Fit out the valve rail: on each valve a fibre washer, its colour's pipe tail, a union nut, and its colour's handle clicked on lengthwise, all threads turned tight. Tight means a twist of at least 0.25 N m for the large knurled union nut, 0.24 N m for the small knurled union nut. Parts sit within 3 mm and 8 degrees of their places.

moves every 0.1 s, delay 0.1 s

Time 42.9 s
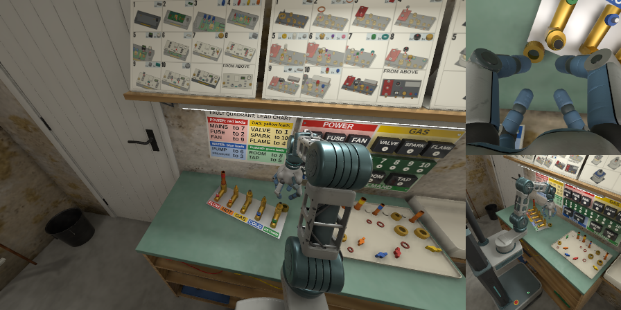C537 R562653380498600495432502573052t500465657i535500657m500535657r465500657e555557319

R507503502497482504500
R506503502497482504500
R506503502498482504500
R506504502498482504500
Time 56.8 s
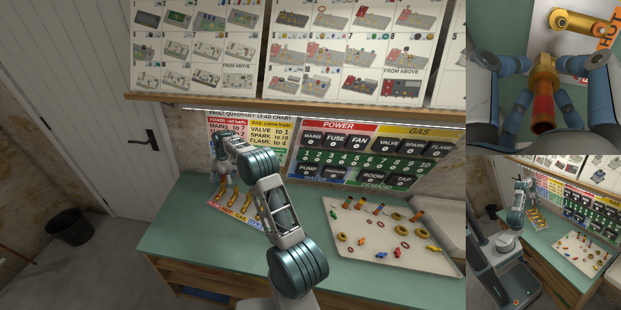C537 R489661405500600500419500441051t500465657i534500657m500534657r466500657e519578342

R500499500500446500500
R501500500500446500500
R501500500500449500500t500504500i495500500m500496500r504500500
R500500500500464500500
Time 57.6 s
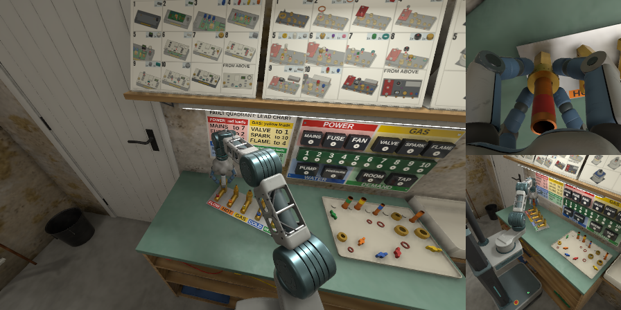C537 R489661405500600500508500400040t500471657i529500657m500530657r470500657e521580342

R500500500500545500500t500502499i494500498m500495498r505500498
R500500500500554500500t500507496i485500493m500487494r514500494
R500500500500555500500t500513494i478500489m500479490r521500490
R500499500500554500500
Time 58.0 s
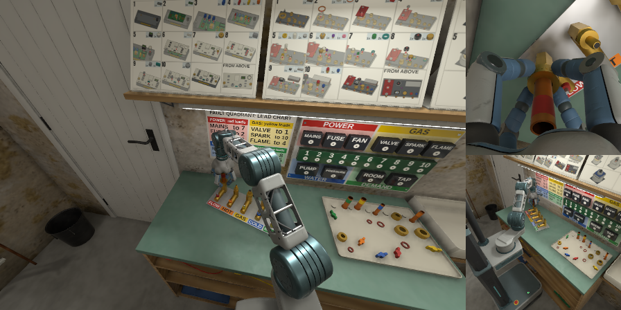C537 R489661405500600500446500416036t500473656i527500657m500528656r472500657e520579342

R500499500500554500500
R500499500500555500500t500511495
R500499500500555500500
R500499500500554500500
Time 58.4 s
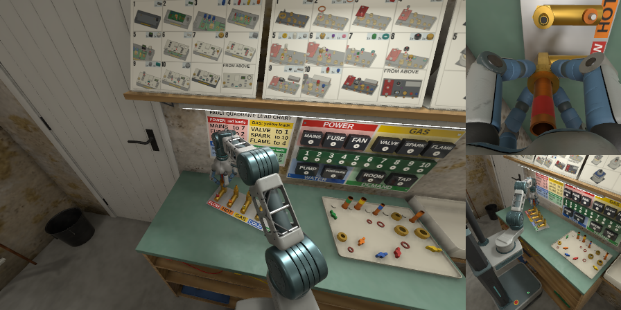C537 R489661405500600500402500480035t500473656i527500657m500527656r473500656e519578342

R500499500500554500500
R500499500500555500500
R500499500500555499500
R500499500500554499500
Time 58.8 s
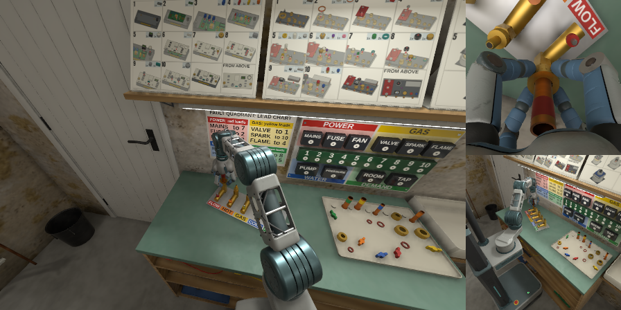C537 R489661405500600500412500547035t500473656i527500657m500527656r473500656e517577341

R500499500500554500500
R501499500500555500500
R501499500500555500500
R501499500500554500500
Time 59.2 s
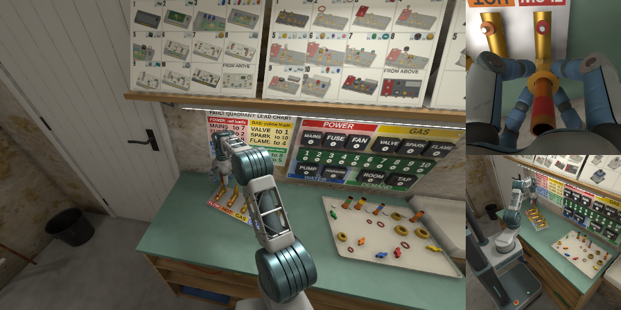C537 R488661405500600500472500596035t500473656i527500657m500527656r473500656e515577340

R501499500500554500500
R501499500500555500500
R501499500500555500500
R501499500500554500500
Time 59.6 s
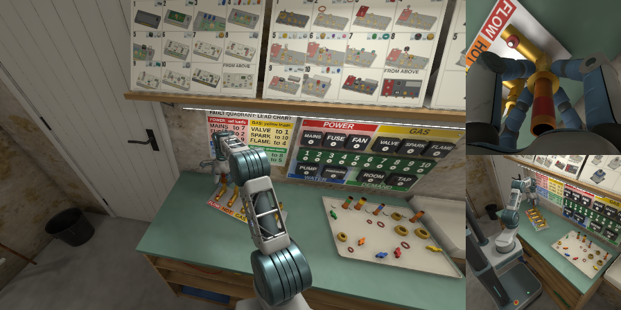C537 R489661405500600500558500582035t500473656i527500657m500527656r473500656e513577339

R501499500500554500500
R500499500500555500500
R500499500500555500500
R500499500500554500500
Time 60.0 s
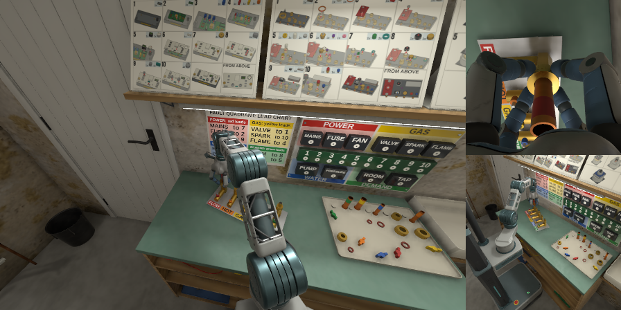C537 R489661405500600500599500516035t500473656i527500657m500527656r473500657e511578339

R500499500500554500500
R500499500501555500500
R500499500501551500500
R500499500500532500500
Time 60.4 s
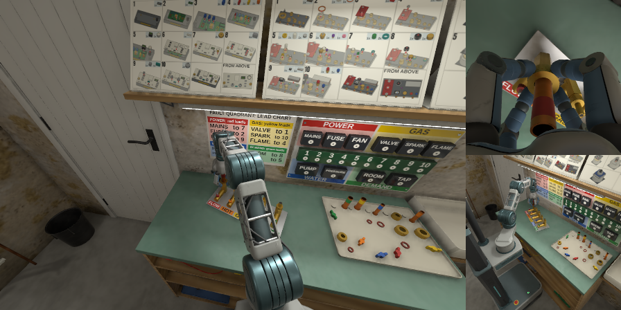C537 R489661405500600500580500440035t500473656i527500657m500527656r473500657e509578338

R500499500500512500500
hold
hold
hold
hold
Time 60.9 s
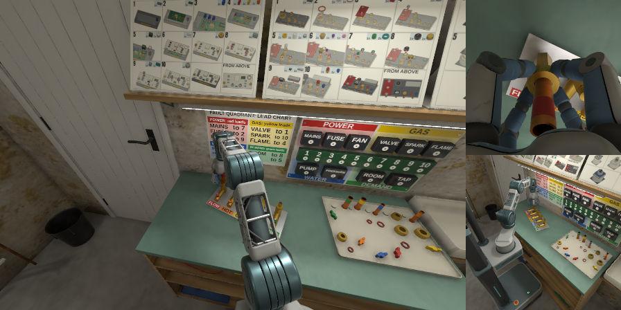C537 R489661405500600500567500426035t500473656i527500657m500527656r473500657e509579338

R500498500500500500500
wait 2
R500498500500504500500t500505498i489500496m500490496r511500496e497501498
R500498500500506500500t500499500i501500500m500499500r501500500e497501498
R500498500500502500500t500498500i502500500m500502500r498500500
R500498500500492500500t500496500i504500500m500504500r496500500
